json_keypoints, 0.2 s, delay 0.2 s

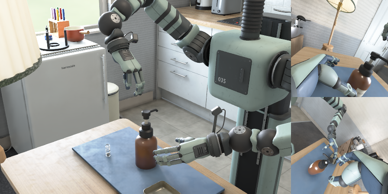R 491 -72 1049, 0 1 -100, 5 100 1, 42, tips 13 12 104, 20 66 106, 5 67 105, -9 34 55. L 472 69 913, 17 -92 -35, -98 -18 0, 81, tips 13 10 103, 18 -89 104, 3 -89 105, -11 -90 102. Base. Camera 1004 659 1417, -56 -73 -40, -79 61 0
{"right": {"points": [491.1, -72.8, 1169.0, 489.4, -102.8, 1048.7, 492.8, -40.9, 1049.3], "thumb": [12.6, 12.1, 104.3], "index": [19.6, 66.4, 105.5], "middle": [5.3, 67.1, 105.3], "ring": [-8.6, 34.1, 55.3]}, "left": {"points": [451.4, 179.1, 955.4, 422.9, 59.4, 913.1, 521.8, 78.1, 913.5], "thumb": [12.6, 10.3, 103.3], "index": [17.7, -89.0, 104.3], "middle": [3.4, -89.5, 105.3], "ring": [-10.5, -90.1, 102.1]}, "base": [0.0, 0.0, 0.000]}

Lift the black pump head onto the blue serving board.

{"right": {"points": [487.0, -34.3, 1151.3, 488.0, -64.4, 1031.0, 485.4, -2.2, 1031.5], "thumb": [12.8, 12.0, 104.2], "index": [19.5, 66.4, 105.5], "ring": [-8.6, 34.1, 55.2]}, "left": {"points": [452.8, 171.3, 935.4, 424.4, 51.6, 893.1, 523.2, 70.2, 893.6]}, "base": [0.0, -0.1, 0.000]}
